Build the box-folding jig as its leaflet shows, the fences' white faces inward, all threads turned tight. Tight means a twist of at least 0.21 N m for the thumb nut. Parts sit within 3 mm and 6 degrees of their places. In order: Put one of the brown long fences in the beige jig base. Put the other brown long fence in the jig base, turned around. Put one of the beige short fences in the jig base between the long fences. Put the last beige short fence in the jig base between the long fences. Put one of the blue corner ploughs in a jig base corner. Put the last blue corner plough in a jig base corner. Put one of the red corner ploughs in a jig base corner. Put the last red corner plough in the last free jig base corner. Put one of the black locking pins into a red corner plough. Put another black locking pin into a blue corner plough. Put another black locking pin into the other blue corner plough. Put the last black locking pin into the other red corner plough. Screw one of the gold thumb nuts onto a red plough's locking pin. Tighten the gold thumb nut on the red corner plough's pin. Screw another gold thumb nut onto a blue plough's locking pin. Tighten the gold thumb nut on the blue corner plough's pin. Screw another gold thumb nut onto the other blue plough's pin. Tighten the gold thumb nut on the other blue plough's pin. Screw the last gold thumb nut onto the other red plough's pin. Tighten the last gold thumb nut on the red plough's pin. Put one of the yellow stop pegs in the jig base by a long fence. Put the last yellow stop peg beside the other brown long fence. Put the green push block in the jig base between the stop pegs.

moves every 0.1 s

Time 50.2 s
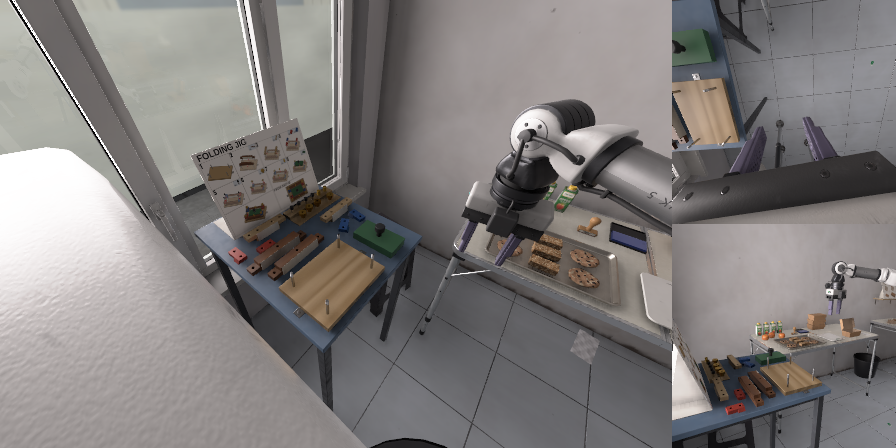C541 R567591329500600500584500446052e594545244 E541541

B536487513
B527490510
B517494506
B507497503
B501498502
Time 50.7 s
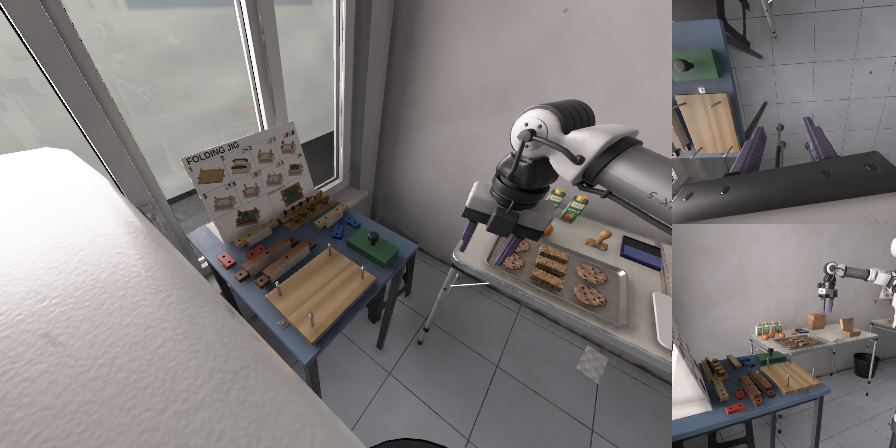C541 R567591329500600500584500446052e594545244 E541541

B501496505
B504493509
B506490513
B508487517
B509485520
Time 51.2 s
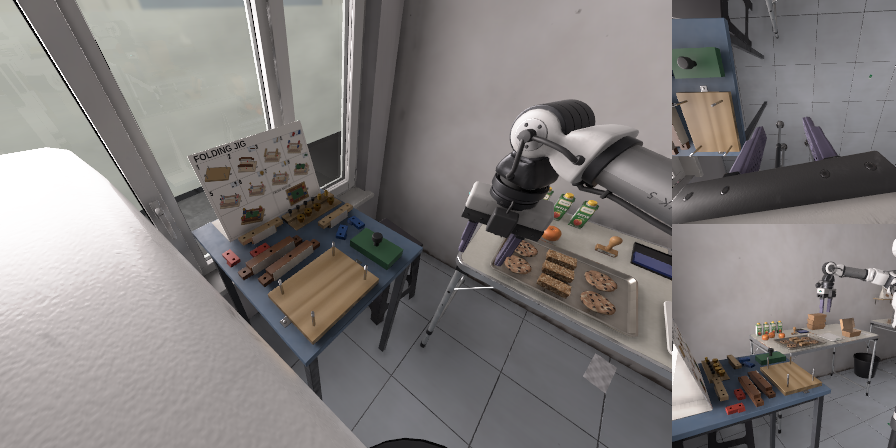C541 R567591329500600500584500446052e594545244 E541541

B511482524
B512479527
B514477531
B515475534
B516473537
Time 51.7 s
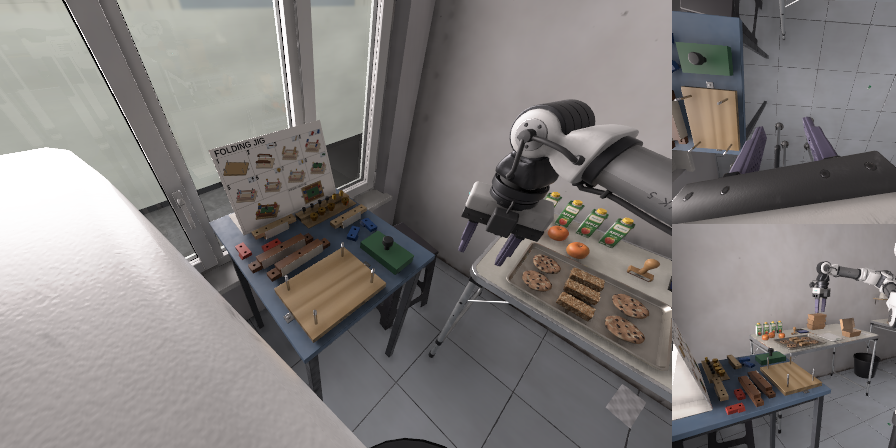C541 R567591329500600500584500446052e594545244 E541541

B518470539
B519468542
B520466545
B521465547
B523463550
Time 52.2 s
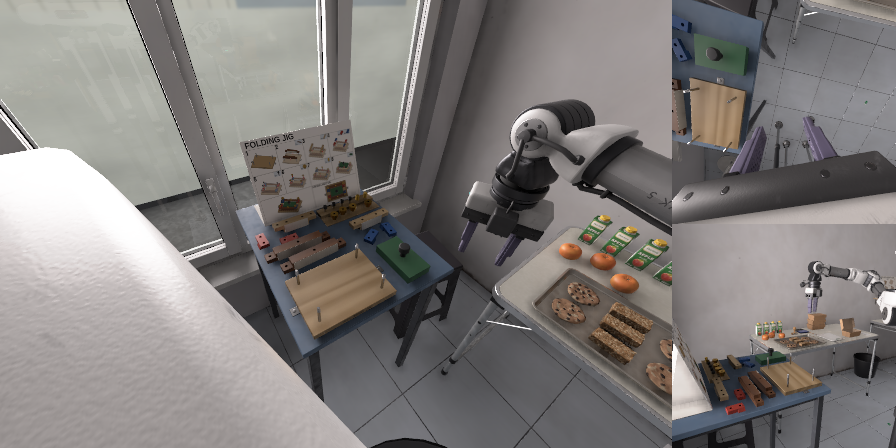C541 R567591329500600500584500446052e594545244 E541541

B524462552
B524461553
B525460554
B526458556
B526457558
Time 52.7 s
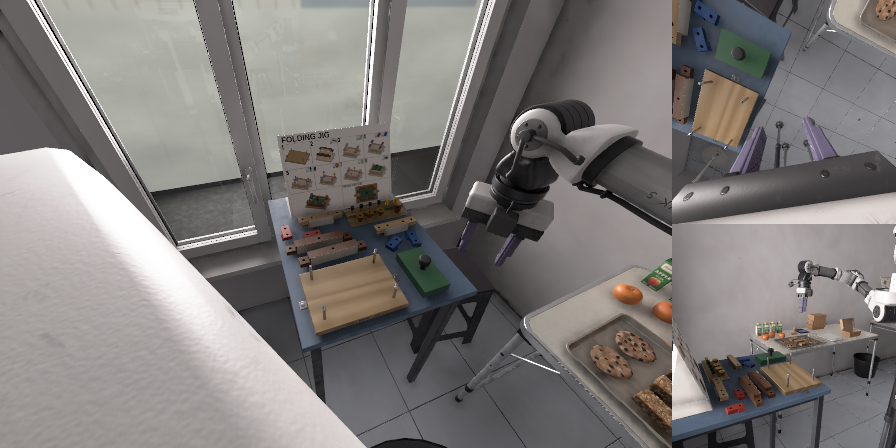C541 R567591329500600500584500446052e594545244 E541541

B527457559
B527457559
R500500501 B527456559
B527456559
B528456559
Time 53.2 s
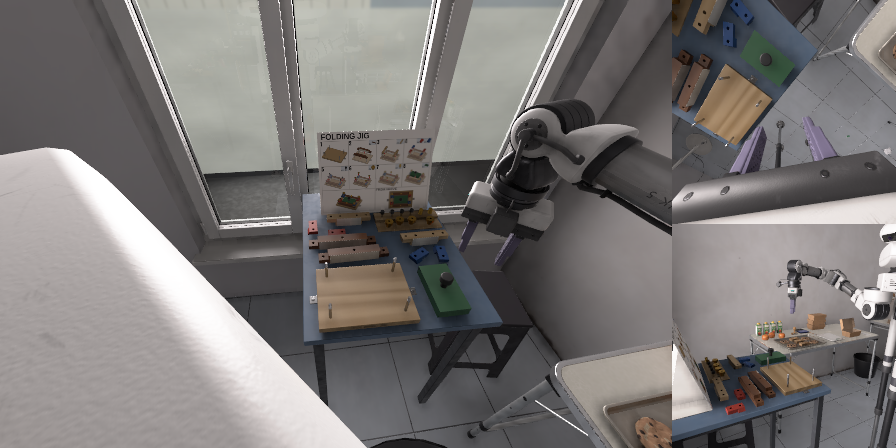C541 R567591329500600500584500446052e594545244 E541541

B528456559
B527457559
B526458558
B526458557
B525459555
